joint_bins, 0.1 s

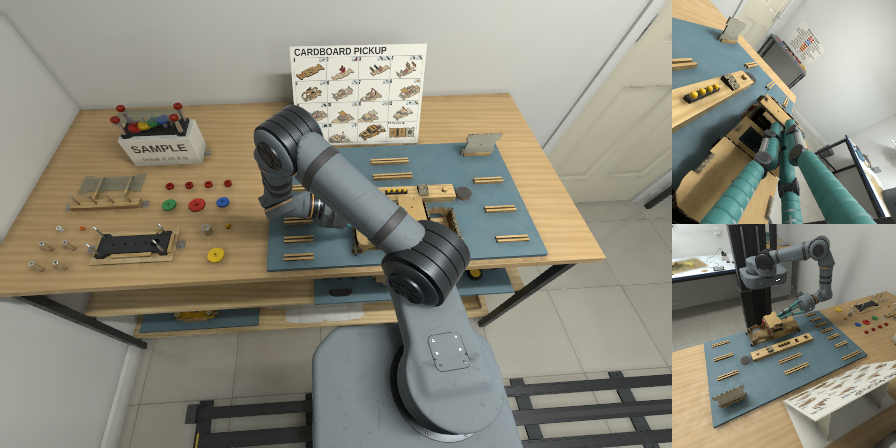R joints -5 -42 66 105 -72 100 -127, 454 -18 123, 0 -97 -24, 0 -24 97, 9. Torso joints 774. Base. Camera 10 164 775, 54 -3 -84, -6 -100 0

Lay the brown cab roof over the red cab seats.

128 128 129 128 128 127 129 15 128 128 128 128
